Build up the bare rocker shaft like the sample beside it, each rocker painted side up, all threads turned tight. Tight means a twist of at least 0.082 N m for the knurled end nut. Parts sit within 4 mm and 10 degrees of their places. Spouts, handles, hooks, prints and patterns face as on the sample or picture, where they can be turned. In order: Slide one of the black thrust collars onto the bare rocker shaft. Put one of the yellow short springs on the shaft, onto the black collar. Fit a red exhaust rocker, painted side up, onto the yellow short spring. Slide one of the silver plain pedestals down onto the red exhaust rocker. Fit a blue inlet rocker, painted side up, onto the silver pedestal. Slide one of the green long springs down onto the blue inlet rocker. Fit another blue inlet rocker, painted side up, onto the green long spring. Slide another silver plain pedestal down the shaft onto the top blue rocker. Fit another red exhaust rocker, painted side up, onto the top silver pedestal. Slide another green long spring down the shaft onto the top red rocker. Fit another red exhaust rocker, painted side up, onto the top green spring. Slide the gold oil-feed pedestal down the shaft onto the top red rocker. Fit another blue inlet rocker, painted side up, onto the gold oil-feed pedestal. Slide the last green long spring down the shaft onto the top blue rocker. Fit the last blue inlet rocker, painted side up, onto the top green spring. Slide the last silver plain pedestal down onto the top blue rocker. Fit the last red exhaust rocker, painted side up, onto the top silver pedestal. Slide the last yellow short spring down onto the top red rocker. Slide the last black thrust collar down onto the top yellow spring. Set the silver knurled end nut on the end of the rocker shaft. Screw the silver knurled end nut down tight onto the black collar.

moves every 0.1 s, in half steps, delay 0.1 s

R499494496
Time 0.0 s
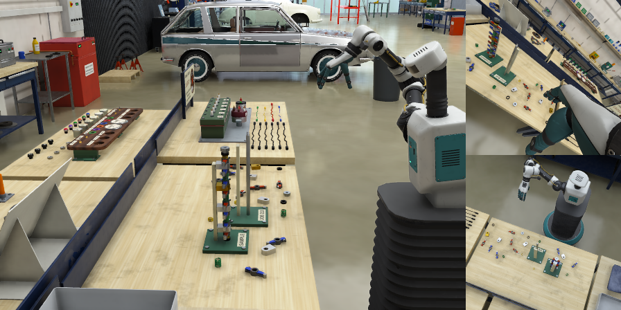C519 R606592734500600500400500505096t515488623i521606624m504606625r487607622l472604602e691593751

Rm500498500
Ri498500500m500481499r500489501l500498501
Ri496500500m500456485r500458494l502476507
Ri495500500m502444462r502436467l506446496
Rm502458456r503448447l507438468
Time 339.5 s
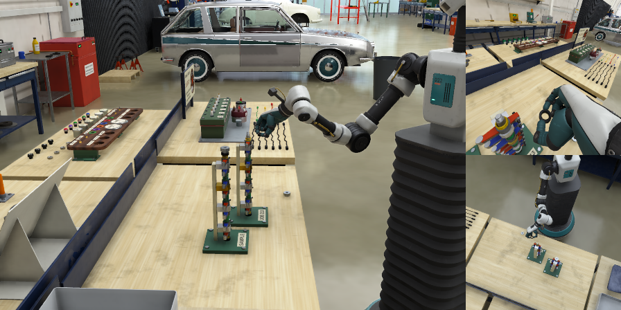C519 R527631692455587480459500591012t517526606i518563608m506544568r490541561l479540555e623637704

R483456437500494500500
R487462451500496500500
R491472464
R495480476499498503500
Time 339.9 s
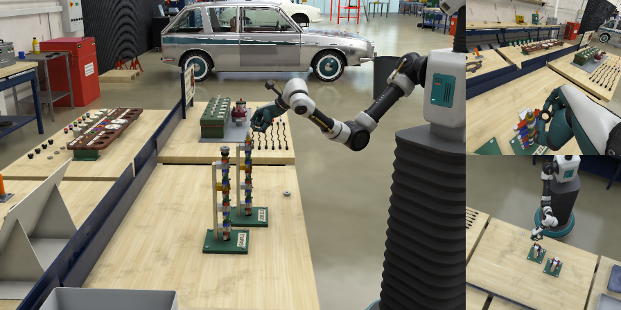C519 R523624681455587478456500590012t517526606i518563608m506544568r490541561l479540555e618631689

R499488485
hold
hold
hold
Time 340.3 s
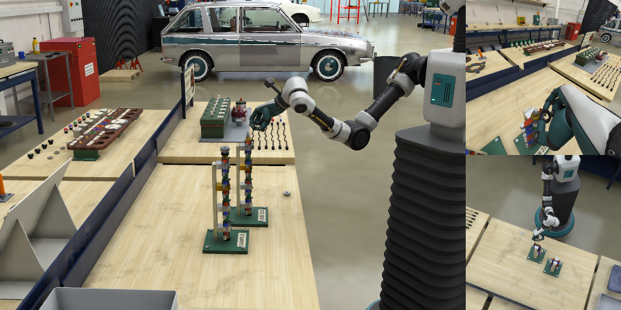C519 R523622678455586478455500589012t517526606i518563608m506544568r490541561l479540555e617629686

Rt501501499
hold
hold
hold
hold
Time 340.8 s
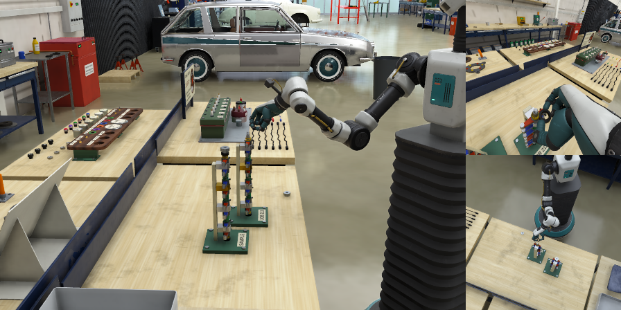C519 R523622678455586477455500589012t518526606i518563608m506544568r490541561l479540555e617629686

R505496502
hold
hold
R504496500
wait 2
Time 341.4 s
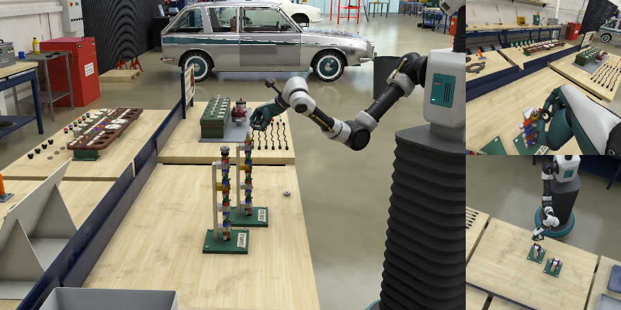C519 R523622678455586477455500589012t518526606i518563608m506544568r490541561l479540555e617630686

R492496497
R479496497501500497500
R470498497
R468500498
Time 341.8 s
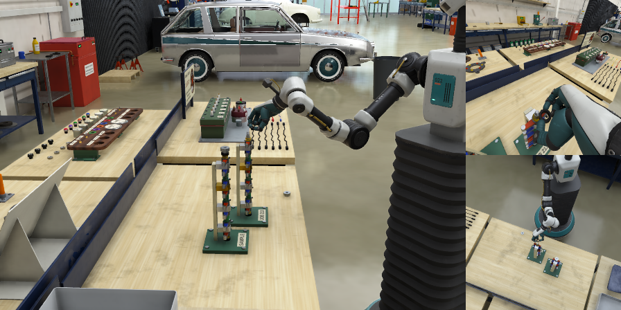C519 R520622678456587478455500589012t518526606i518563608m506544568r490541561l479540555e616628686

R477502498
R486502498
R497508499
R502514499
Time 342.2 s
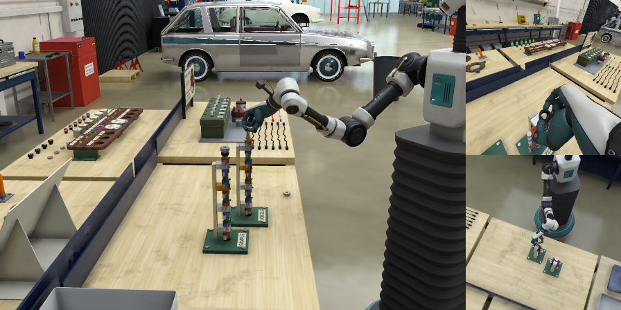C519 R515624678456587478455500589012t518526606i518563608m506544568r490541561l479540555e613625685

R504518500
R504518498
R504516498
R504514498
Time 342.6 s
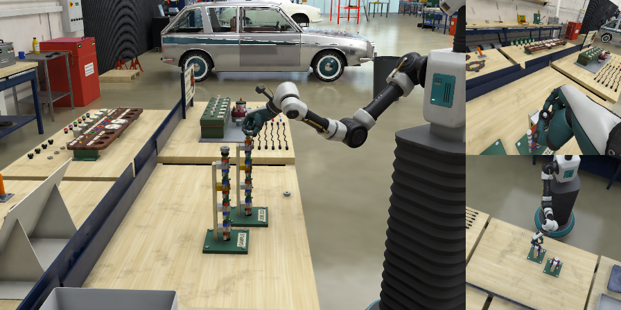C519 R515628678456587478455500589012t518526606i518563608m506544568r490541561l479540555e614627686

R503508501
hold
hold
R504496498
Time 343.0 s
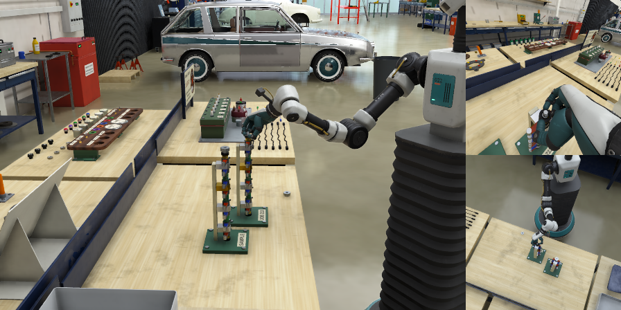C519 R515630678456587478455500589012t518526606i518563608m506544568r490541561l479540555e615628686

hold
Ri500499499
Rt500499500i500499500
Rt500498500i500502500
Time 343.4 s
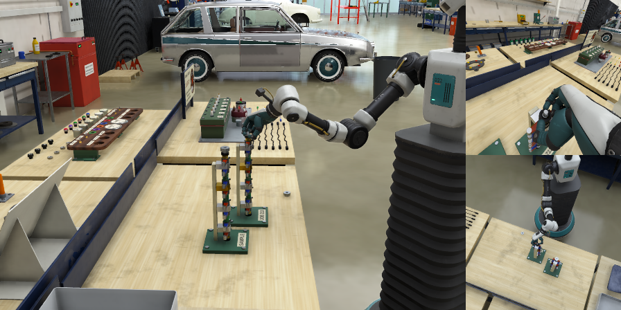C519 R515630678456587478455500589012t518526606i518564608m506544568r490541561l479540555e615628686

Rt500495501i500504500
Rt499490501i499513499m500500502r500500501l500500501
Rt497488505i497517503m500500504r500500502l500499502
Rt498492503i498513503m500500505l500499503
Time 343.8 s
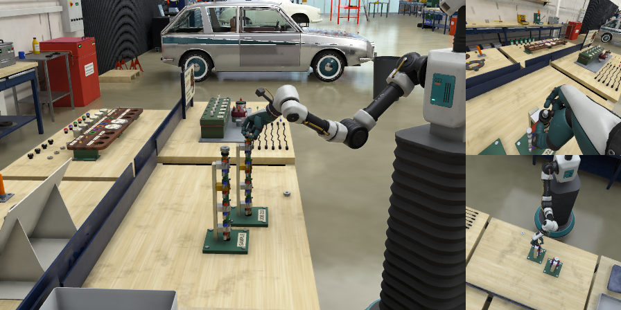C519 R515630678456587478455500589024t518519607i517572608m506544569r490541561l479540556e615628686

Rt498496502r500500502
Ri500501501m500500502r500500502l500500502
Rm500500501
R507492501m500500501r500500502
R513488505l501500501
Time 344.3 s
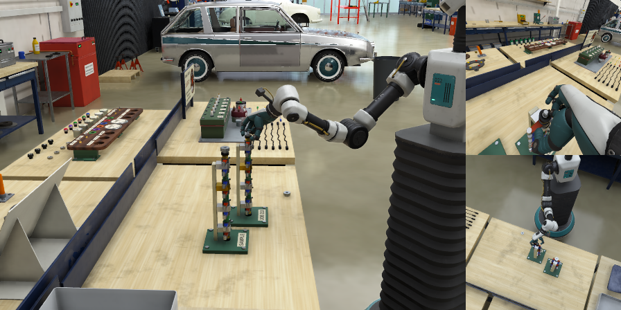C519 R515630678456587478455500589035t515513610i515581611m506543574r490541564l478539559e615628686

R525484510r500499501
R540482518r500499501
R546486526502498499500
R539496530503494496500
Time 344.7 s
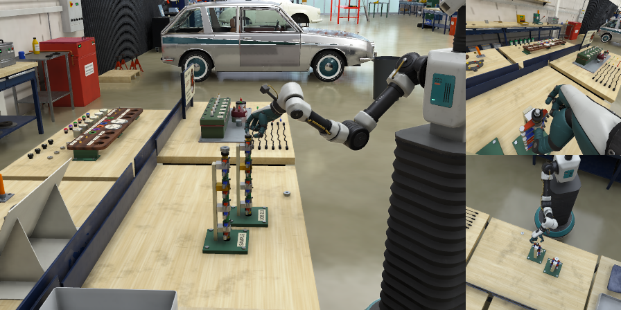C519 R521627680456587478455500589035t515513610i515581611m506544574r490540566l479539560e617630688

R529506528503490496500
R520512523503490496500
R513510514501494497500
hold
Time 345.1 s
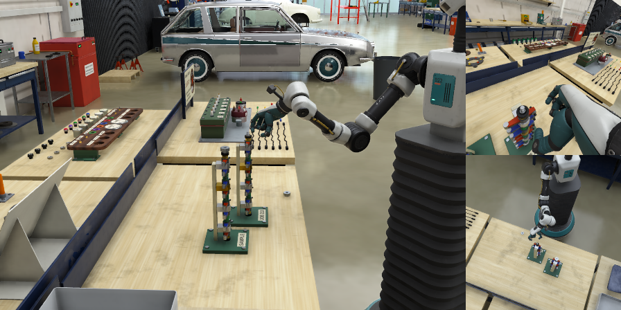C519 R526629686459588477450500587035t515513610i515581611m506544574r491540566l479539560e620634695

hold
hold
hold
R503496501
Rt500498503i499503504
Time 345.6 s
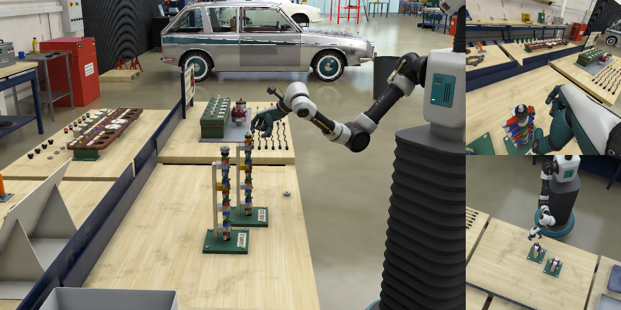C519 R526630686459588477450500587035t515513610i515581611m506544574r491540566l479539560e620635696

Rt503492510i499511511
Rt500484513i499519512
Rt500479510i501517508
Rt501484504i501509503
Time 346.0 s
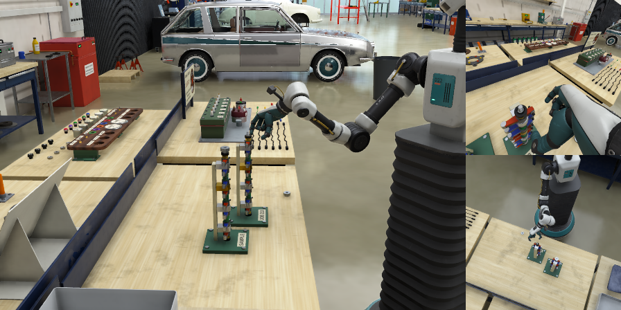C519 R526630686459588477450500587049t517505619i514593622m506544574r491540566l479539560e620634696

Rt500492500i501505500
Rt499497499
hold
hold
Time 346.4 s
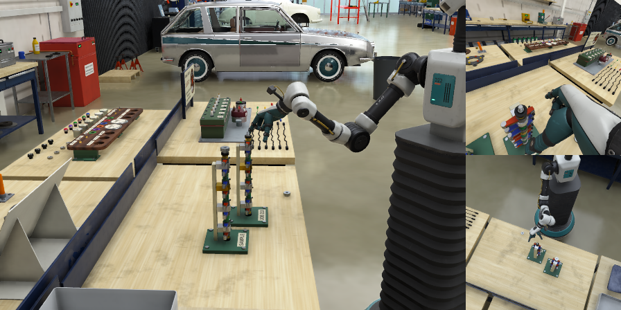C519 R526630686459588477450500587070t516489623i515605624m506544574r491540566l479539560e620634696

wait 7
R505502502502498499500t500515502i500491502
R510508506501494497500t500517502i500489502
R514520515503490496500t500515501i500487501
R520530523504486494500t500511500i500489500
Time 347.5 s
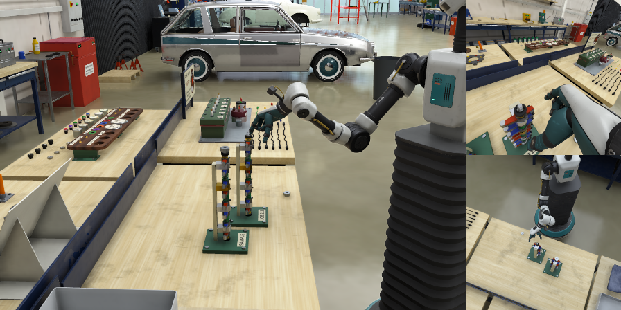C519 R526631687460589477449500586056t515499625i515597626m506544574r491540566l479539560e620635697

R526544532505480493500t500509500i500490500
R533556540506474490500i500491500
R541572547510470488500i500499500
R546580553512466488500t500505500i500499500m500500498r500500498l500500498
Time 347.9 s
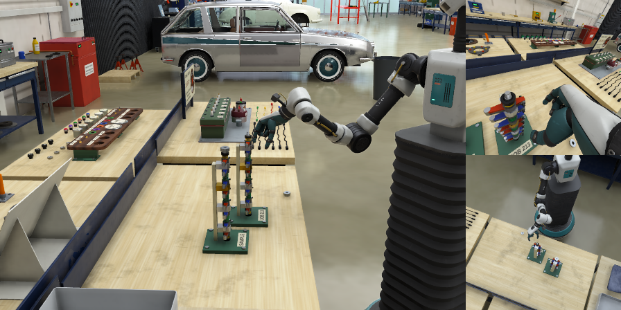C519 R531639692468591475439500579038t515511625i515584626m506544574r491540566l479539560e625639709

R547584555514464487500t500499500i500499500m500500501r499500500l499500500
R548586557514462487500t500501500i500495500m500500499r500500498l500500499
R549588554514462489500t500499500i500497500m500500501r500500501l500500501
R549590556515462490500t500504499l501500500
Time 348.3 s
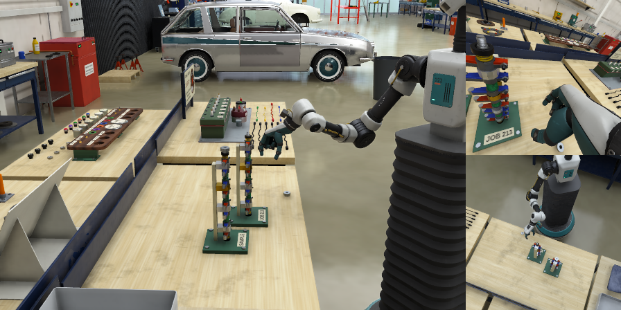C519 R540656703482596477422500562035t515513625i515582626m506543574r490540565l478539559e636640732

R549590556516460492500t500500499l500500501
R549588554516462492500t500499500
R548588552516462492500
R544582550517466494500
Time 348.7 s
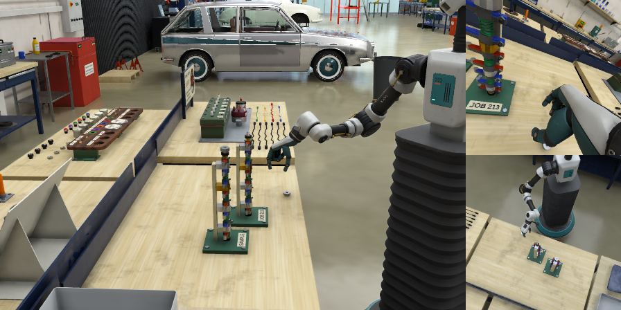C519 R549674714493598484408500540033t515514624i515581626m506544574r490540566l479539560e647634751

R540574545515468495500
R537566540514472497500
R532556533513476498500
R529548528511480499500
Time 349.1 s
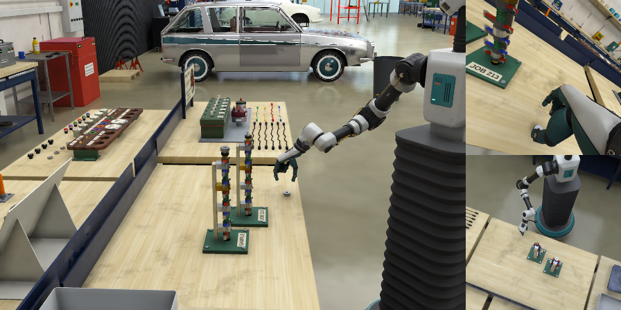C519 R557689724499600494402500519034t515513625i515581626m506544574r490540566l478539560e654630760

R522538523508484498500
R517530516506486499500
R512520510
R507512505503494501500
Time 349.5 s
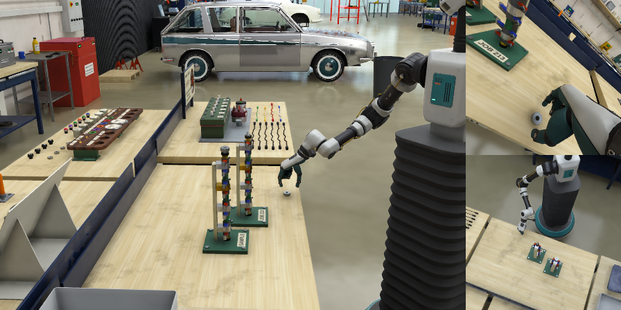C519 R562698729500600499400500507034t515513625i515581626m506544574r490540566l478539560e658630761

R504504503
hold
hold
hold
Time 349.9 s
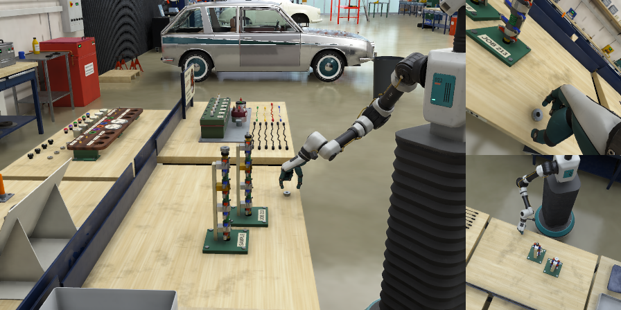C519 R563700730500600500400500504034t515513625i515581626m506544574r490540566l478539560e659630761

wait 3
R498498496
R496498495
hold
hold
R501496497
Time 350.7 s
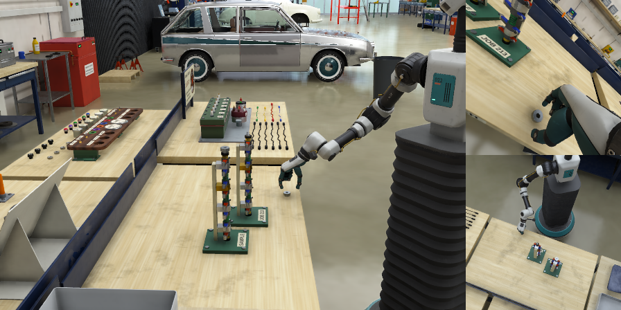C519 R563700730500600500400500505034t515513625i515581626m506544574r490540566l478539560e659631761

hold
R497502499t500505500i500495500
R490514503
R487524504t500505500i500495500
R487532504499502498500t500505500i500494500
R490530503i500494500
